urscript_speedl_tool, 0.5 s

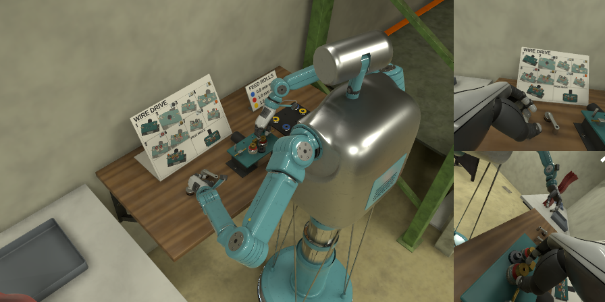R 153 1342 1335, 0 100 2, -69 1 -72, 17, tips 15 24 124, 16 69 125, 6 43 72. L -77 1304 1057, 34 67 66, 89 0 -46, 22, tips 15 -29 125, 24 -66 126, 6 -65 126. Base. Camera 1461, 0 73 68, 100 0 0

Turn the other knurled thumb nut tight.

speedl(in_tool([0.000, 0.002, 0.003, -0.02, 0.00, -1.62]), a=5) # right
rq_move(211) # right
set_thumb([0.000, 0.000, 0.000]) # right
set_index([0.000, 0.000, 0.000]) # right
set_middle([0.001, 0.000, 0.003]) # right
speedl(in_tool([0.000, 0.000, 0.000, 0.00, 0.00, 0.00]), a=5) # left
rq_move(196) # left
set_thumb([0.000, 0.000, 0.000]) # left
set_index([0.000, 0.000, 0.000]) # left
set_middle([0.000, 0.000, 0.000]) # left
set_base([0.000, 0.000, 0.000])
